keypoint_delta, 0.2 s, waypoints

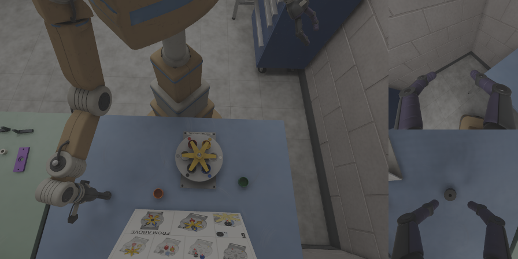R -366 764 22, 1 100 0, -99 1 14, 58, tips 0 -37 146, 0 37 147. L 437 540 582, 65 61 -45, -57 0 -82, 69, tips 0 43 146, 0 -42 147. Base. Camera 1630, 0 94 35, 100 0 0

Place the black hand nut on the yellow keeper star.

R501507501499501499499501499t500501500i500501500 L501500501498501497503501504t500501500i500500500 B500500500
